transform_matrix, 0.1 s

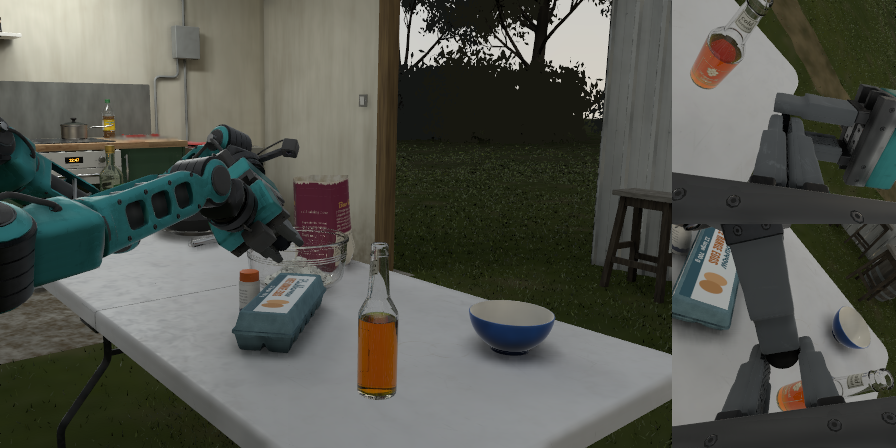R 523 243 226, 35 77 -53, 77 8 63, 29. L 509 260 242, 53 -63 -57, -35 -77 53, 6. Camera 713 -702 434, -12 98 -18, 99 12 1
right matrix: -0.530 0.772 0.351 0.523 0.629 0.080 0.774 0.243 0.569 0.631 -0.528 0.226; gripper: 0.029
left matrix: 0.773 -0.351 0.528 0.509 0.078 -0.774 -0.629 0.260 0.629 0.527 -0.571 0.242; gripper: 0.006

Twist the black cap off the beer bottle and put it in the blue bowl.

right matrix: -0.529 0.773 0.350 0.523 0.624 0.075 0.778 0.243 0.575 0.630 -0.522 0.226; gripper: 0.048
left matrix: 0.774 -0.350 0.527 0.509 0.079 -0.773 -0.629 0.260 0.628 0.529 -0.571 0.242; gripper: 0.004
